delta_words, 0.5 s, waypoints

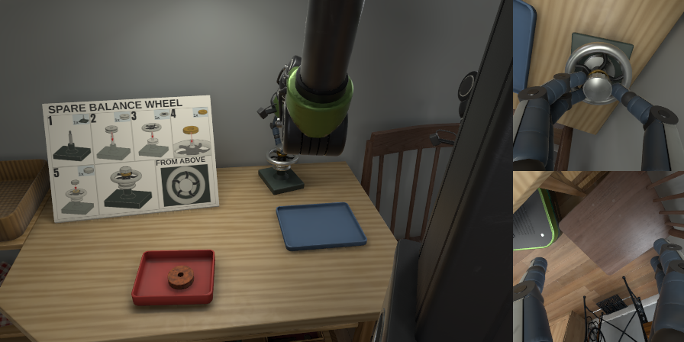R 493 520 770, 0 100 0, 37 0 93, 126, tips 0 -75 146, 12 74 147, -12 74 147. L 84 516 965, 1 100 -2, -46 2 89, 29, tips 0 24 145, 12 -23 147, -12 -22 146. Base. Camera 640, 1 53 85, 100 -2 0

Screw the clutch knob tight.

R right 0 L left 2 up 1 tipaway 1 ccw 30 tipleft 1 open 23t500512500i500488500m500487500 B500500500
